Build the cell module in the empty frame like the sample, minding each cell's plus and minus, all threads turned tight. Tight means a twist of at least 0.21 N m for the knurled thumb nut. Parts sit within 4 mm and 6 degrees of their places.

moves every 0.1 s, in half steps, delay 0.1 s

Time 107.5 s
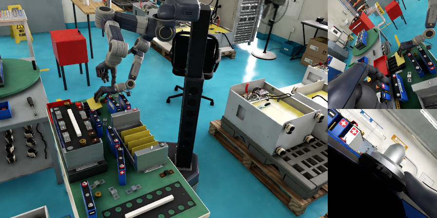C533 R401727609442576471432435465003t516538623i523556625m506556624r490540562l479539556e466661697 L438652533500600500568500427041t515481624i524426626m506426625r490460566l479461559e429588579

R484454491515498471500r500500497l501501498e476478521
R482458489517498470500t500503499l500501498e458466504
R479464488517500470500i500499500r500501498l500501498e439452492
R479470486516500468500
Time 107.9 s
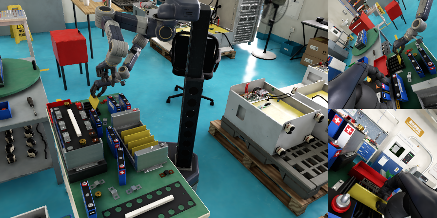C533 R398719608459589479421454459001t515539623i523554625m506555624r490540559l479540554e461656700 L438652533500600500568500427041t515481624i524426626m506426625r490460566l479461559e429588579

R477472486516500468500r500501499l500501499
R473476487518500468500i500498499m500498499r500502499
R473480487516500468500
R475484487515500471500
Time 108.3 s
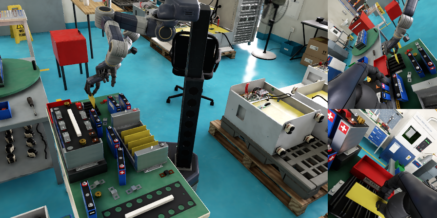C533 R393714605482598491413480454001t515539623i523555625m506555624r490541558l478541552e446642693 L438652533500600500568500427041t515481624i524426626m506426625r490460566l479461559e429588579

R477488488513500473500i500499500
R488492492507500484500
Rt499503500
hold
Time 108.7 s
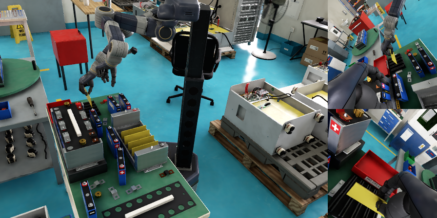C533 R388711602500600500412500453001t515539623i523555625m507555624r490542557l478541552e440633683 L438652532500600500568500427041t515481624i524426626m506426625r490460566l479461559e429588579

hold
Rt500504499i500498500m499498500
hold
R502484502i500497499m499497499e494488501
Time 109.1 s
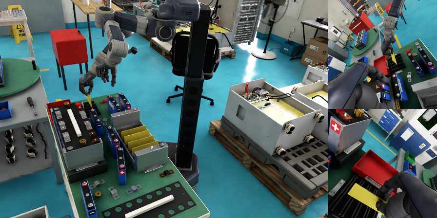C533 R388711602500600500412500453000t515539624i523555625m506555624r490542557l478541552e440633684 L438652533500600500568500427041t515481624i524426626m506426625r490460566l479461559e429588579

R502458502t500504499m500496499e490478510
R502430502e485466515
R502408502m500497499e483458520
R501406504t500505498e485458517
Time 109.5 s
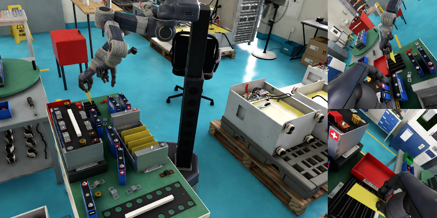C533 R388700602499600500412499453000t515539624i524554625m506554625r490542557l478541552e437626687 L438652533500600500568500427041t515481624i524426626m506426625r490460566l479461559e429588579

R503424504t500506498e488464513
R502452502
R502480502
R502494502
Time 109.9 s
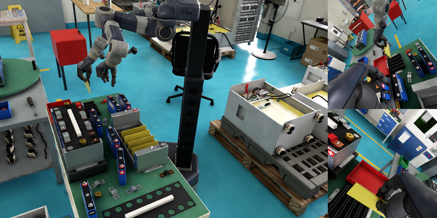C533 R388686602499600500412500453000t515539624i524554625m506554625r490542557l478541552e435620689 L438652533500600500568500427041t515481624i524426626m506426625r490460566l479461559e429588579

hold
hold
B499502500
B494507500
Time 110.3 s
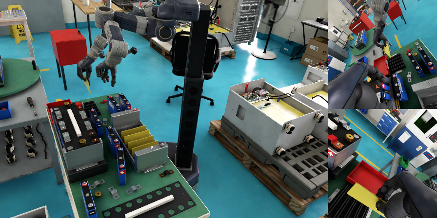C533 R388686602500600500412500453000t515539624i524554625m506554625r490542557l478541552e435620689 L438652533500600500568500427041t515481624i524426626m506426625r490460566l479461559e429588579

B488514500
B482522499
Rt500505499m500496498 B477530499
B472536500
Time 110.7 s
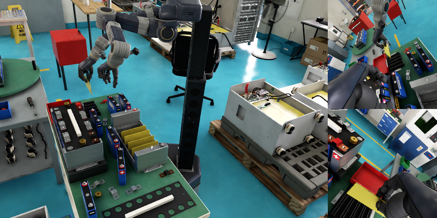C533 R394686596500600500411500454000t515539624i524554625m506554625r490542557l478541552e442620680 L443652526500600500568500427041t515481624i524426626m506426625r490460566l479461559e436588569

L505500493500500500500 B468541500
B464545499
B462548499
B460550499
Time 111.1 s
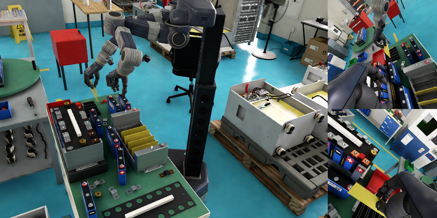C533 R408686575500600500411500454000t515539624i524554625m506553624r490542557l478541552e457620659 L457652506500600500568500426041t515481624i524426626m506426625r490460566l479461559e450588549

B459552499
B458552499
B459551500
B461549500
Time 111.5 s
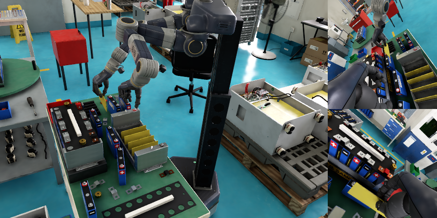C533 R423686555500600500411500454000t515539624i524554625m506553624r490542557l478541552e471620642 L473652485500600500568500426041t515481624i524426626m506426625r490460566l479461559e463588531

B464545499
B468541499
B472536499
L499498506 B476530500
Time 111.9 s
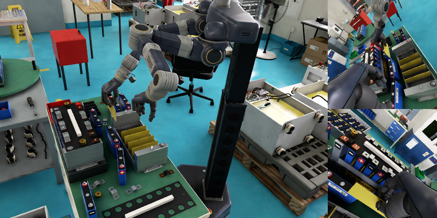C533 R440686531499600500411500454000t515539624i524554625m506553624r490542557l478541552e489620617 L489652461500600500567500426041t515481624i524426626m506426625r490460566l479461559e481588507

B481523500
B487517500
B493509499
hold
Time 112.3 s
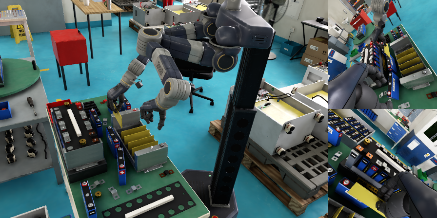C533 R447686522499600500411500454000t515539624i524554625m506553624r490542557l478541552e494620609 L496652452500600500567500426041t515481624i524426626m506426625r490460566l479461559e487588499

hold
hold
hold
hold
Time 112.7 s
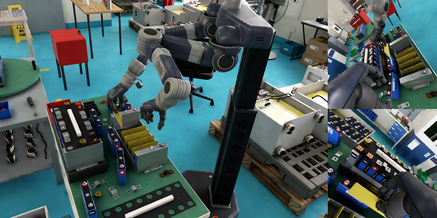C533 R447686523500600500411500454000t515539624i524554625m506553624r490542557l478541552e495620609 L495652453500600500567500426041t515481624i524426626m506426625r490460566l479461559e487588499

R505496497
L502502502
Re498504500 L501506504e501508504
L501510506e500516502
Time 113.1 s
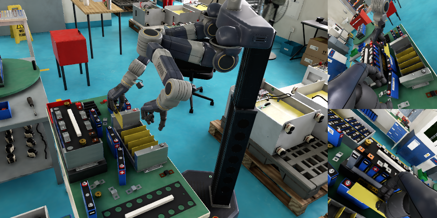C533 R447686522499600500411500454000t515539624i524554625m506553624r490542557l478541552e495621609 L496653452500600500567500426041t515481624i524426626m506426625r490460566l479461559e487589498

Re498510502 L501514504e500518502
R503496504e498512502 L502522502e500522502
R504496501e496516503 L504528501e500528502
Re496518503 L504530501e500532502
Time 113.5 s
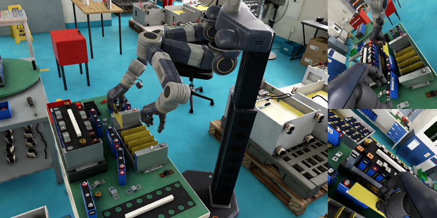C533 R447686522500600500411500454000t515539624i524554625m506553624r490542557l478541552e494622609 L496657452500600500567500426041t515481624i524426626m506426625r490460566l479461559e487592498

Re496518503 L502532502e500536502
Re496518503 L502534502e500538502
Re496520501 L503538504e500540502
Re496520501 L503540504e500540502
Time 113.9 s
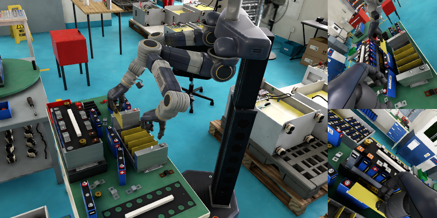C533 R447686522499600500411500454000t515539624i524554625m506553624r490542557l478541552e493628610 L496666452500600500567500426041t515481624i524426626m506426625r490460566l479461559e487603498

Re496520501 L502540502e500542502
Re496522501 L502538502e500542502
Re498522500 L502538502e500542502
Re498522500 L502536502e500540502
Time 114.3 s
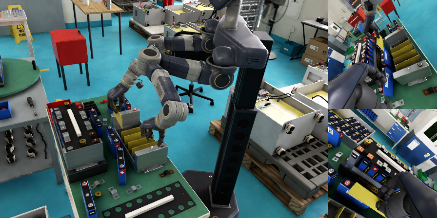C533 R447686522499600500411500454000t515539624i524554625m506553624r490542557l478541552e493632611 L496675452500600500567500426041t515481624i524426626m506426625r490460566l479461559e487612498

Re498520498 L502534502e500536502
Re498518498 L502530502e500532502
R502498502e500514498 L502526502e500528502
R502500502e500514498 L503522504e499526504
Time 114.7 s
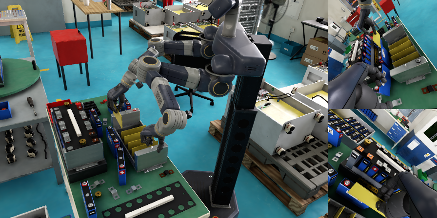C533 R447686522500600500411500454000t515539624i524554625m506553624r490542557l478541552e492636611 L496683452500600500567500426041t515481624i524426626m506426625r490460566l479461559e487619498

Re500512498 L503518504e499522504
L502514502
R503500504e500506500 L502508502e500508500
hold
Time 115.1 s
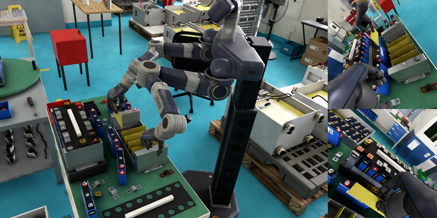C533 R447686522500600500411500454000t515539624i524554625m506553624r490542557l478541552e492638611 L496686452500600500567500426041t515481624i524426626m506426625r490460566l479461559e487623498

hold
hold
hold
R507504507500488500500
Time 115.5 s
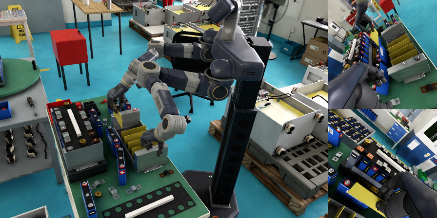C533 R447686522500600500411500454000t515539624i524554625m506553624r490542557l478541552e492638611 L496687452500600500567500426041t515481624i524426626m506426625r490460566l479461559e487623498

R513508514500472502500
R516514521500456502500
R522518526500444502500
R522520530500436502500e514526548
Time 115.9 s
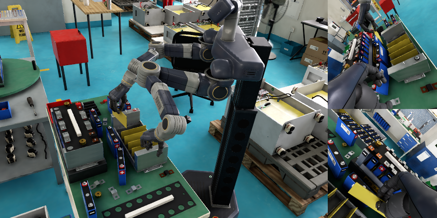C533 R450689525499600501426499433000t515539624i524554625m506553624r490542557l478541552e493641617 L496687452500600500567500426041t515481624i524426626m506426625r490460566l479461559e487623499

R525520532501432504500e514526542
R525522532501432504500e514534530
R524522530500432502500e514536520
R525522532500432502500
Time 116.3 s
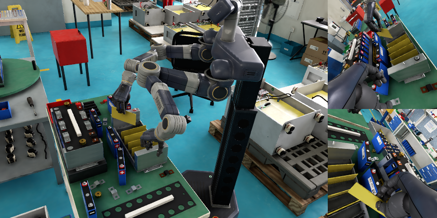C533 R455694533496600500474499403000t515539624i524554625m506553624r490542557l478541552e497649627 L496687452500600500567500426041t515481624i524426626m506426625r490460566l479461559e487623499

R525524532499432504500
R525530532499432504500
R524536530499434504500t501506498i499498500
R522546526498442502500e500520482
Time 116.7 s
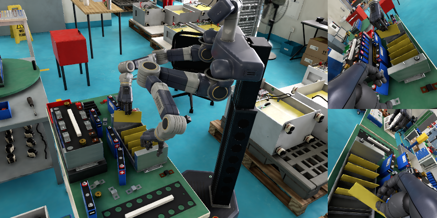C533 R460701539494600496525497403000t515539624i524554625m506553624r490542557l478541552e499657627 L496687452500600500567500426041t515481624i524426626m506426625r490460566l479461559e487623499

R516554521498454502500e498516480
R511550512500472502500
R505540505
R503522504500498500500
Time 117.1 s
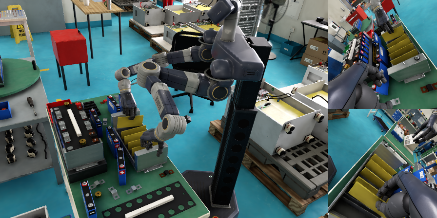C533 R462712542495600494546497411000t515539624i523554626m506553624r490542557l478541552e500661624 L496687452500600500567500426041t515481624i524426626m506426625r490460566l479461559e487623499

hold
hold
hold
hold
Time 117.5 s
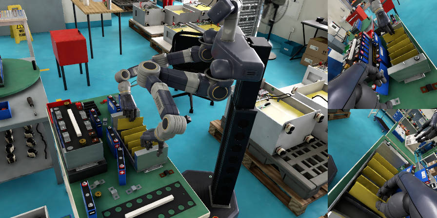C533 R462713542495600494546497411000t515539624i523554626m506553624r490542557l478541552e500661624 L496687452500600500567500426041t515481624i524426626m506426625r490460566l479461559e487623499

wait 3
R500496502500494500500
R500496502500490500500
R502496500502490500500
R504498499502490498500
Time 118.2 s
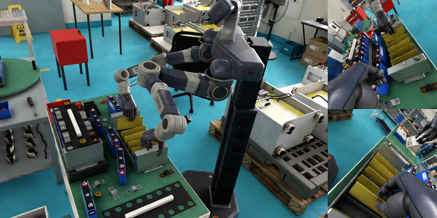C533 R462713542495600494550497414000t515539624i523554626m506553624r490542557l478541552e499660622 L496687452500600500567500426041t515481624i524426626m506426625r490460566l479461559e487623499

R504504501
R505512503500498500500
R507516505t499505498i500497499
R507518505
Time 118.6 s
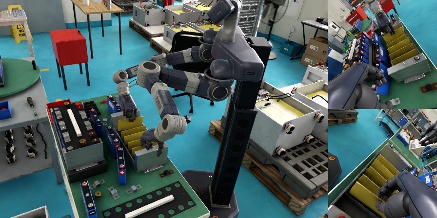C533 R462714542496600495554497416000t515539624i523554626m506553624r490542557l478541552e499661621 L496687452500600500567500426041t515481624i524426626m506426625r490460566l479461559e487623499

R505518503
R502518502501500496500
R498516498505500493500
R493516495506500491500
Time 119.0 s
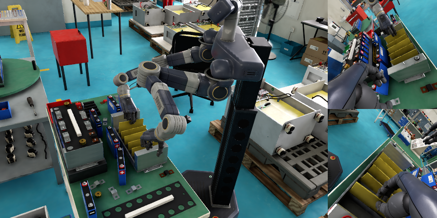C533 R463718543498600495554497416000t515539624i524554626m506553624r490542557l478541552e500663620 L496687452500600500567500426041t515481624i524426626m506426625r490460566l479461559e487623499

R493514495506500491500
R495512497504500491500
R498506500
hold
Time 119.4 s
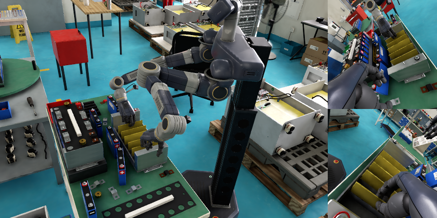C533 R461722542506600499553497416000t515539624i524554626m506553624r490542557l478541552e498662612 L496687452500600500567500426041t515481624i524426626m506426625r490460566l479461559e487623499

hold
hold
hold
Rt500503499i500499499m500498499
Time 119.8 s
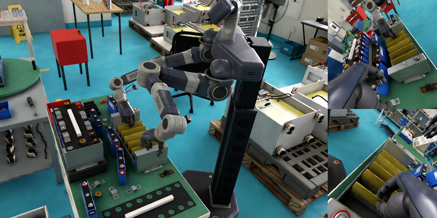C533 R461722542505600499553497416000t515539624i524554626m506553624r490542557l478541552e498662612 L496687452500600500567500426041t515481624i524426626m506426625r490460566l479461559e487623499

Rt500501500i500499500m500499500
Rt500498500i500502500m500502500
Rt500497500i500503500m500503500
Rt500496500i500504500m500504500
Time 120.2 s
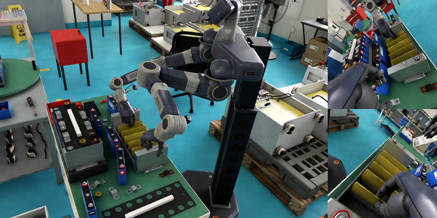C533 R461722542505600499553497416003t515537624i524555625m506554624r490542557l478541552e498662612 L496687452500600500567500426041t515481624i524426626m506426625r490460566l479461559e487623499

Rt500492500i500510500m500509500r500500502l500500502
Rt500485500i500516500m500516501r500500503l500500503
R502500502t500485500i500517500m500517501r500499504l500498505
Ri500511500r500500504l500499503
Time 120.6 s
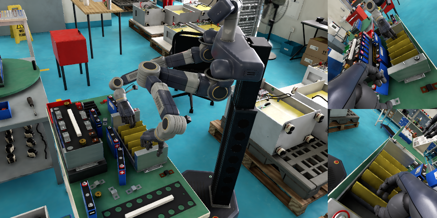C533 R461722542505600499553497416031t515524624i524570625m506569625r490542560l478541555e498662612 L496687452500600500567500426041t515481624i524426626m506426625r490460566l479461559e487623499

Rm500506500r499500503
Rt500498500r500500502l500500502
Rr500500502
hold
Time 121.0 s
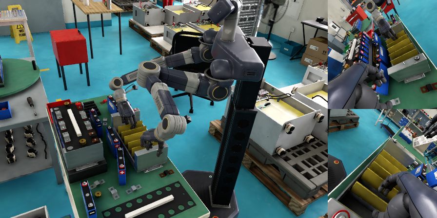C533 R461722542505600499553497416041t515519624i524575625m506575625r490542564l478540558e498662612 L496687452500600500567500426041t515481624i524426626m506426625r490460566l479461559e487623499

Rr500499501l501500501
R504488501r500499501
R504470501l501499501e493482505
R501444506500502500500r500499501
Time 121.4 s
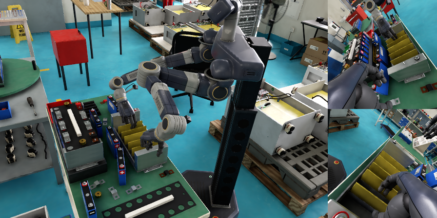C533 R461719542506600499553497416042t515518624i524575625m506575625r490541565l479540559e497660613 L496687452500600500567500426041t515481624i524426626m506426625r490460566l479461559e487623499

R500418510500506500500
R495412527500522500500
R488424553500546502500e515480585
R484446573500560502500e533490604
